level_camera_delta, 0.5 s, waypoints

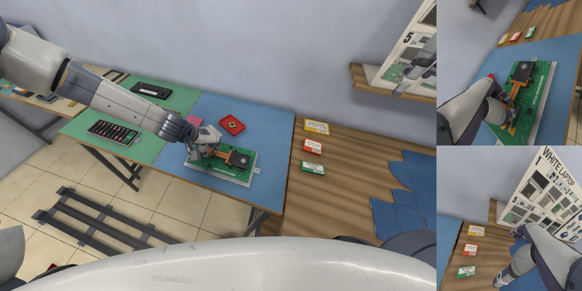R 416 198 325, 0 100 0, 73 0 68, 96, tips 15 -12 123, 21 106 124, 4 106 125, -13 107 122, -28 104 102. L -29 505 331, 0 100 0, -85 0 -52, 2, tips 16 -35 124, 16 -60 125, 7 -45 63, -10 -43 56, -22 -42 51. Base. Head -5 54. Camera 564, 0 81 59, 100 0 0

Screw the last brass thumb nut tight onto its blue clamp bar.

R500500500 L501500500500520500498t500490497i502511496m500500501r500501500l500500500 B500500500
